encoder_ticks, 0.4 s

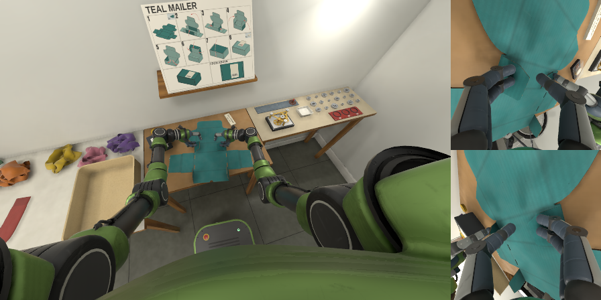R joints 3 18 63 81 -66 85, 654 -76 37, 28 55 -79, -35 -70 -62, 33, tips 0 -26 145, 12 25 147, -12 24 146. L joints 2 29 53 75 -76 85, 670 61 56, 13 -53 -84, 19 -81 55, 34, tips 0 26 146, 12 -25 146, -12 -25 146. Torso joints 661. Base. Camera 100 -12 851, 51 -10 -86, -19 -98 0
2086,2257,2763,2968,1302,3021,33,0,-26,145,12,25,147,-12,24,146,2067,2374,2653,2896,1180,3017,34,0,26,146,12,-25,146,-12,-25,146,661,0,0,2048

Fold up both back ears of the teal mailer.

2087,2259,2751,2971,1303,3012,43,0,-26,146,12,30,148,-12,40,149,2050,2389,2558,2969,1206,2930,33,0,26,146,12,-25,147,-12,-24,146,660,0,0,2048
